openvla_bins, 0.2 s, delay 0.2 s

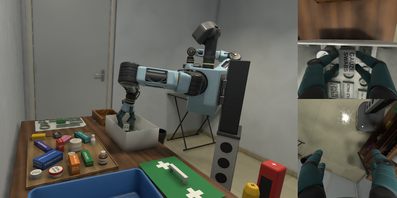R 309 -147 1480, -8 98 19, -46 13 -88, 112, tips 19 -66 131, 19 66 131, -19 66 131, -19 -66 131. L -150 150 1160, -25 94 22, 83 9 54, 33, tips 19 24 130, 19 -25 131, -19 -25 131, -19 25 131. Base. Camera 439, 8 -98 -19

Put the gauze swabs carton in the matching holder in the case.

128 128 128 128 128 128 255 128 128 128 128 128 128 128 128 128 128 128 128 127 132 129 128 128 128 42 128 128 128 128 128 128 128 128 128 128 128 128 128 128 128
